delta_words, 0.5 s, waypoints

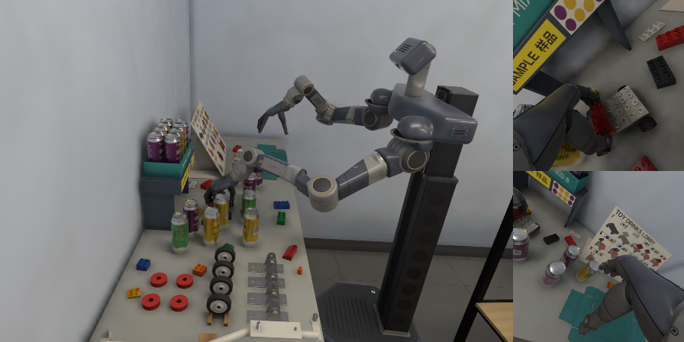R 105 502 1529, 0 100 0, -100 0 8, 96, tips 15 -12 123, 21 106 124, 4 106 125, -13 107 122, -28 104 102. L -94 700 1208, 0 100 -1, 100 0 -5, 57, tips 16 -13 124, 24 -85 125, 6 -85 125, -10 -43 56, -22 -42 51. Base. Camera 1568, 3 42 91, 100 -6 0

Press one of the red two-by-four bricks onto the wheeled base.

R left 2 down 1 tipaway 0 L right 1 down 3 away 1 tipright 1 close 15t503462489i499522497m499522495r500501500l501500501
